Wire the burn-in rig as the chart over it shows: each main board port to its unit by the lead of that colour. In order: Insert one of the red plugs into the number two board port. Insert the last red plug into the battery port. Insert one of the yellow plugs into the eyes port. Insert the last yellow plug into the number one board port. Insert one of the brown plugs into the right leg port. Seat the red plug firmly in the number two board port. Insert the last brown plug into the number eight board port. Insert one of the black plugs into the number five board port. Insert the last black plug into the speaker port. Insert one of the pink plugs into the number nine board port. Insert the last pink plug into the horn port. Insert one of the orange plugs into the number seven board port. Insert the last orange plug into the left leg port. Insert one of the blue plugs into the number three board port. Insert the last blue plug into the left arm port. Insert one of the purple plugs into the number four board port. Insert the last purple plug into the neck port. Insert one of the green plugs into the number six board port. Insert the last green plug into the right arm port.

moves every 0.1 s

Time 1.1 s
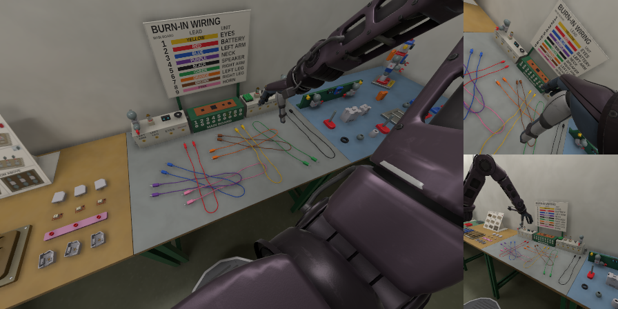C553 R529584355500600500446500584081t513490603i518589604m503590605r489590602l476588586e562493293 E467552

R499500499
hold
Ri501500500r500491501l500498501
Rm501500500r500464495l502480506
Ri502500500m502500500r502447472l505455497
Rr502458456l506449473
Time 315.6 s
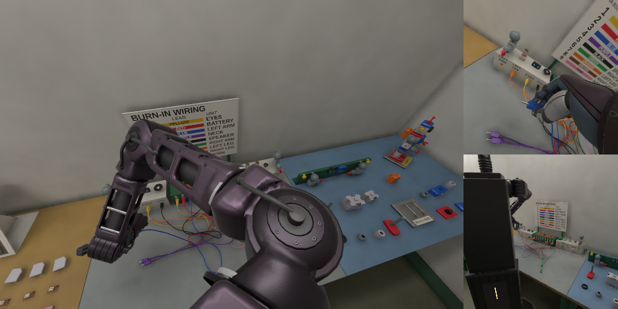C546 R417653305489599499491500600006t511529604i521546606m505549605r491535548l482534543e457564318 E440546

Rt503512496i497492497m500496498r500501499l500501499
hold
hold
Rt504512496
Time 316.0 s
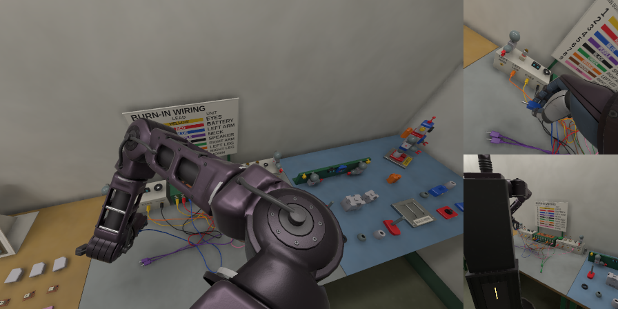C546 R417652305489599499491500600007t512529604i520547606m505549605r491536547l482535542e457563318 E440546

hold
hold
R500502499e500502500
R500508499e500508500
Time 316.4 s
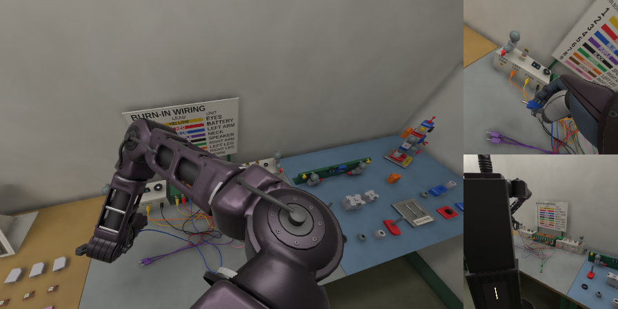C546 R417653305489599499491500600007t512528604i520547606m505549605r491536547l482535542e456563318 E440546

R500516499e500516500
R500524499e499523499
R500527499e499527499
R501527498e499527499
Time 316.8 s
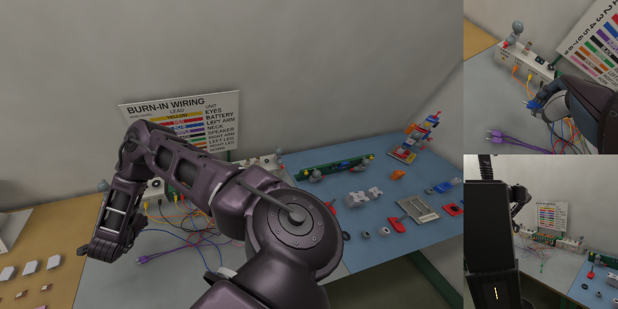C546 R417654305489599499491500600007t512528604i520547606m505549605r491536547l482535542e456562317 E440546

R501525498e500526500
R501525498e500526500
R500521499e500523501
R500515499e501517502
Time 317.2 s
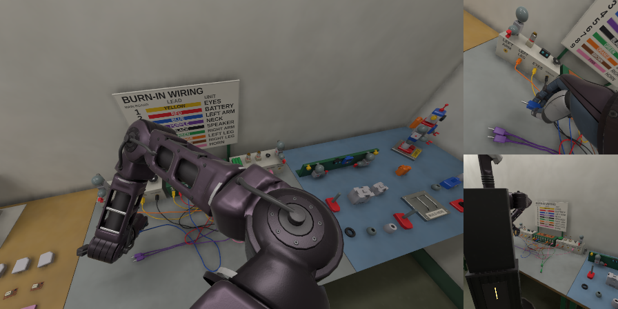C546 R417653305489599499491500600007t512528604i520547606m505549605r491536547l482535542e456562317 E440546

hold
Ri498491496
hold
hold
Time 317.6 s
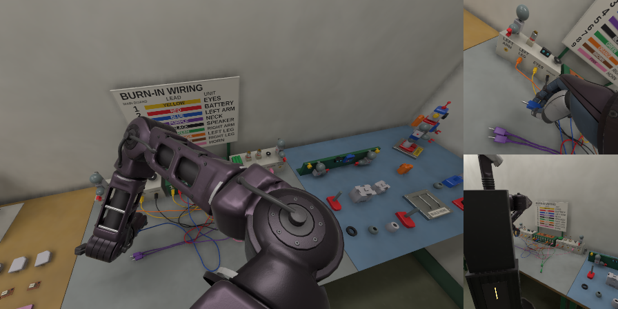C546 R417652305489599499491500600007t512528604i520547606m505549605r491536547l482535542e456562318 E440546

hold
B501501500
B508508500
B519518500
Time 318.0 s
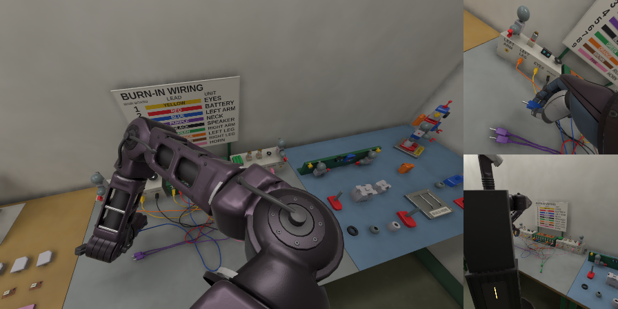C546 R416652305489599499491500600007t512528604i520547605m505549605r491536547l482535542e455562317 E440546

B529529500
B537536500
B541540499
B540539499
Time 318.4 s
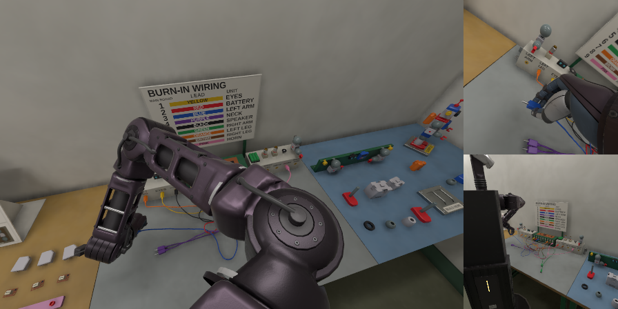C546 R417652305489599499491500600007t512528604i520547605m505549605r491536547l482535542e456562317 E440546

R501500501 B534534500
B525525500
B515515500
hold
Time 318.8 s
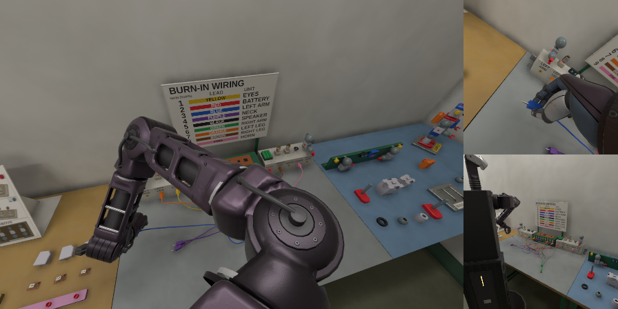C546 R418652305490599499491500600007t512528604i520547605m505549605r491536547l482535542e459562318 E440546

hold
Ri498490496m500497499
hold
hold
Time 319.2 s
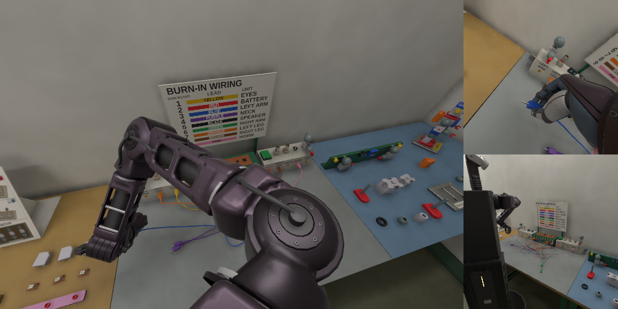C546 R417652305489599499491500600007t512528604i520547605m505549605r491536547l482535542e456562317 E440546

hold
hold
hold
R500499501496507499500
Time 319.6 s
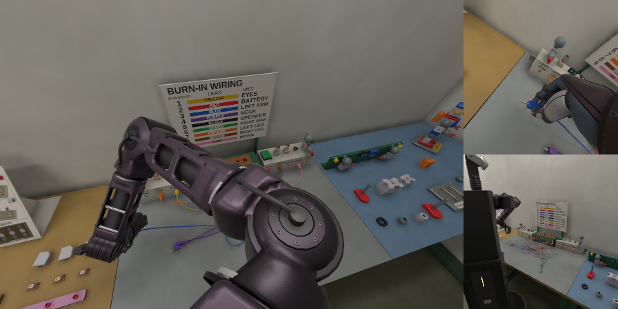C546 R417652305489599499491500600007t512528604i521547605m505549605r491536547l482535542e456562318 E440546

R499499502491515498500
R499499505487523497500
R500499506484527498500
R500499506483529500500t504514495i497489495m500495498
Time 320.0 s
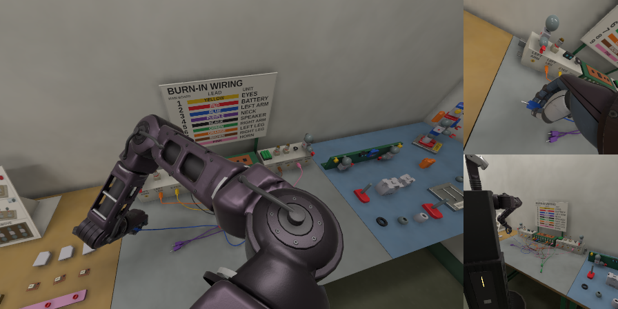C546 R417652307489598484522518596007t512528604i521547605m505549605r491536547l482535542e459563320 E440546

R500499506482529501500t504516495i497488495
R501500506483528503500t504517494m500494498
R501500506483528505500t504514495i497489495m500496498
R501500505484528507500t504512496
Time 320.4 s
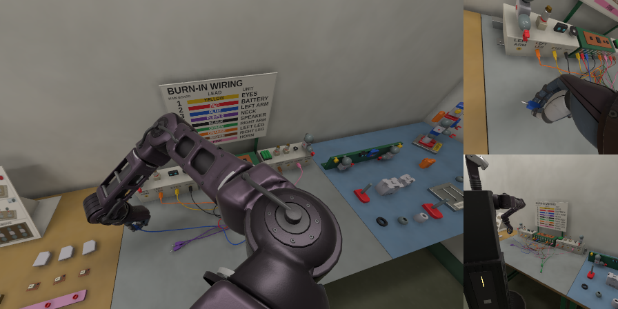C546 R416652308478593470551538578006t512529604i521546605m505549605r491536547l482535542e466566326 E440546

R501500505484528508500t504511496i497490496m500497498
R502501505486528510500m500497499
R502502505487528511500t505512496i498491496
R503504504488527513500
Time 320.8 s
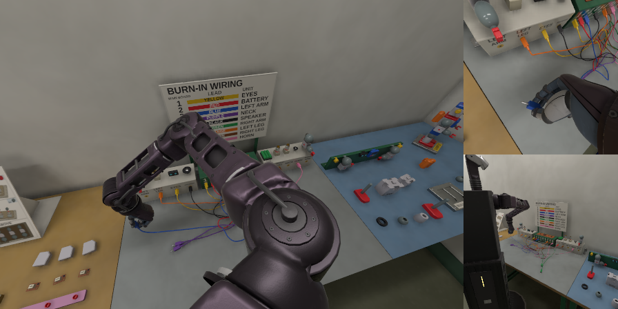C546 R416652311450580466569560540007t512528604i520546605m505549605r491536547l482535542e475569332 E440546

R502507504489527514500
R502513504491527516500e526512510
R501519506493526515500e522515506
R500526510496521513500t504513496i497490496e516519501
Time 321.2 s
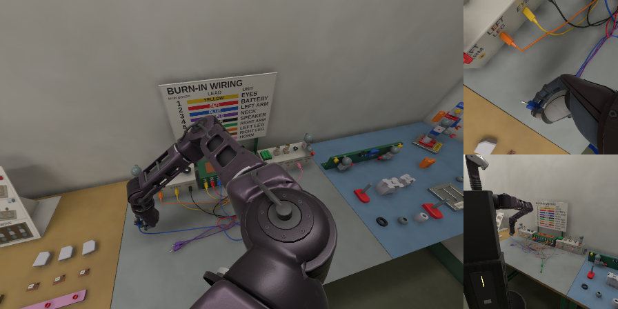C546 R415657314426564480564577508007t512528604i520546605m505549605r491536547l482535542e485574335 E440546

R498527514498515510500t504515495i497489495m500496498e510520498
R498519511499508506500t505516495i497488495m500495498
R499508505t504517494
R500500501500501501500m499495498
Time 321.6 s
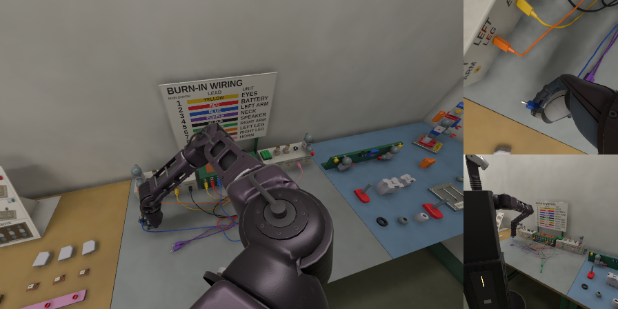C546 R415664318420558487559581501007t513528604i519547605m506548605r491536547l482535542e487579335 E440546

R500499499
hold
hold
hold
hold
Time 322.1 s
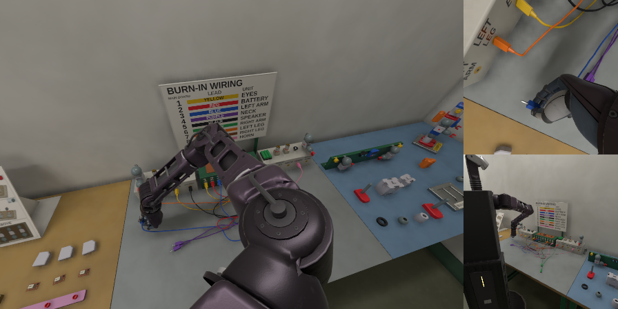C546 R415663318419558487558581501006t513528604i519547605m505548604r491536547l482535542e487580335 E440546

hold
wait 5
Rt503517494m500497499
hold
hold
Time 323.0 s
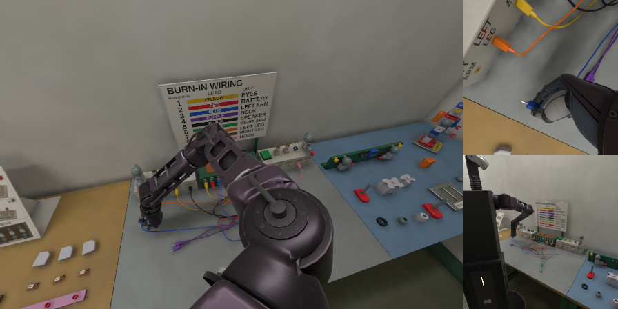C546 R415663318419558487558581501006t513529604i519547605m505548605r491536547l482535542e487579335 E440546

hold
hold
hold
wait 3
Rt503516494i498487494m500495498
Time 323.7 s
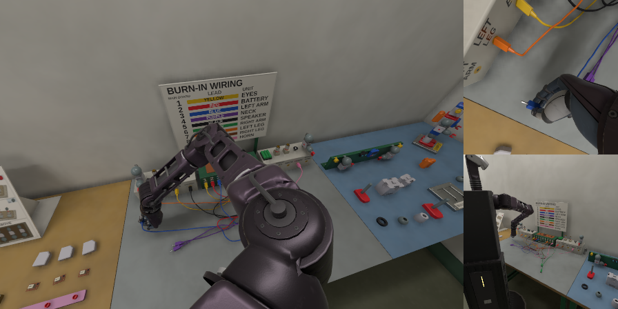C546 R415663318419558487558581501006t512529604i519547605m505548605r491536547l482535542e487579335 E440546

hold
hold
R500500501
R497500512499502499500
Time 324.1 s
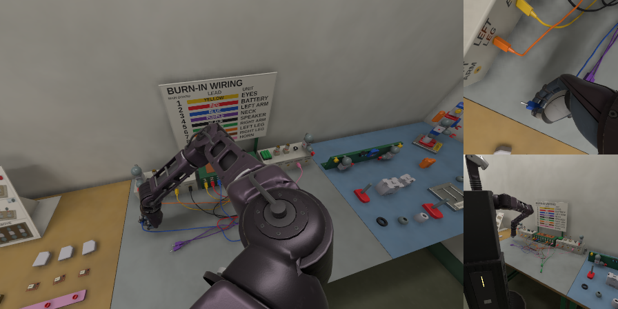C546 R415663318419558487558581501006t512528604i521546605m505548605r491536547l482535542e487579335 E440546

R493501525498503499500
R491501533497504499500
R492501534496504499500
R493500528497504499500
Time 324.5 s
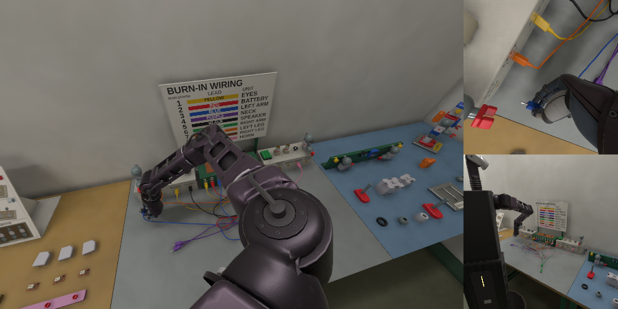C546 R412664330420559489560580495006t512528604i521546605m505548605r491536547l482535542e486580334 E440546

R494500521498503499500
R496500512
hold
hold
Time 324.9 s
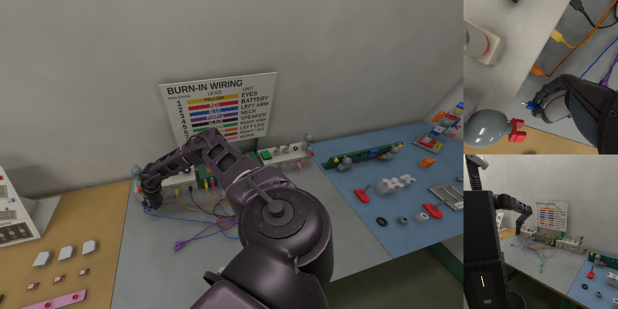C546 R410664336420559489560579491006t512528604i521546605m505548605r491536547l482535542e485582333 E440546

hold
R500503503499500500500
R500506506497499500500
R500508506497499500500
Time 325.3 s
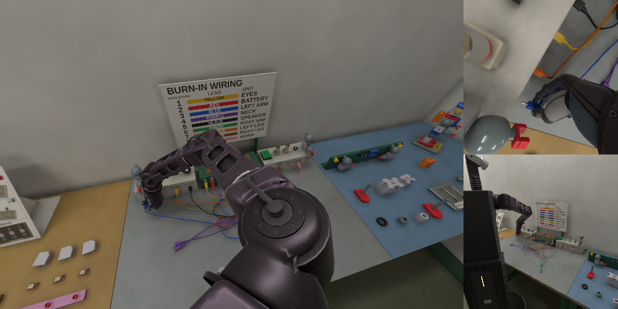C546 R410665337420559489560579491006t512528604i521546605m505548605r491536547l482535542e485583332 E440546

R500505505498499500500
R499503504499500500500t505516494
R499500505
R498499504
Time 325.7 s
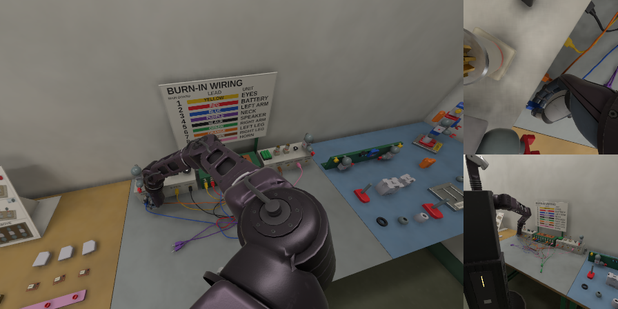C546 R410667339420559486560579489006t512528604i521546605m505548605r491536547l482535542e484586330 E440546

R499499504
R499500504
R499499504
R499499505
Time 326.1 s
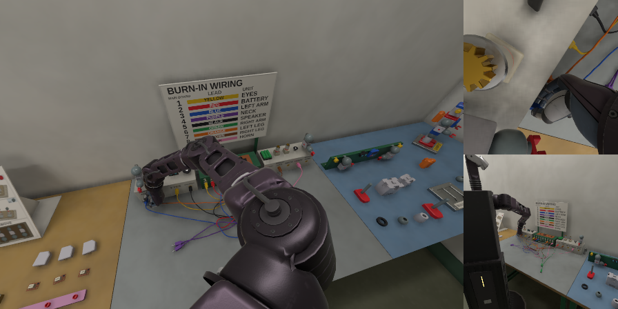C546 R409667341420559486560579489006t513528604i521546605m505548605r491536547l482535542e483586330 E440546

R499499505
hold
hold
hold
R501500500
